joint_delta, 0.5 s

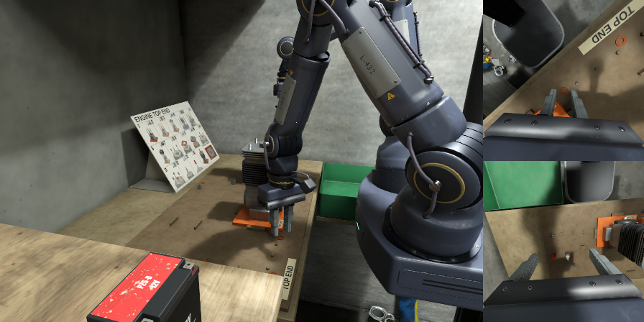R joints -24 12 -31 102 -15 66 -1, 410 -292 1051, 0 1 -100, -1 100 1, 102. L joints -32 46 -11 119 -25 26 3, 358 61 838, -1 0 -100, 70 71 0, 28. Torso joints 529. Base. Camera 242 742 1242, 29 -91 -31, -95 -30 -1

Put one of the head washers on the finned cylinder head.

L497532487500492463510500 B500500500
